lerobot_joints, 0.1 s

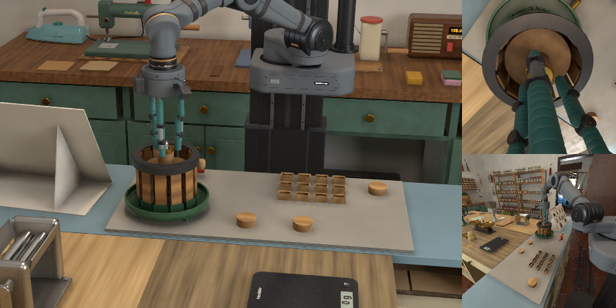R joints -24 68 51 59 -23 82 26, 553 -261 174, 1 0 -100, -100 6 -1, 47. Torso joints 849. Camera 2239 97 894, -91 -11 -40, -12 99 1
{"j1.pos": -24.3, "j2.pos": 67.6, "j3.pos": 51.3, "j4.pos": 59.4, "j5.pos": -22.7, "j6.pos": 81.7, "j7.pos": 26.3, "grip.pos": 36, "t1.pos": 849.5}

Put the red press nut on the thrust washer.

{"j1.pos": -23.6, "j2.pos": 66.9, "j3.pos": 50.3, "j4.pos": 59.3, "j5.pos": -23.2, "j6.pos": 83.0, "j7.pos": 25.9, "grip.pos": 37, "t1.pos": 849.6}
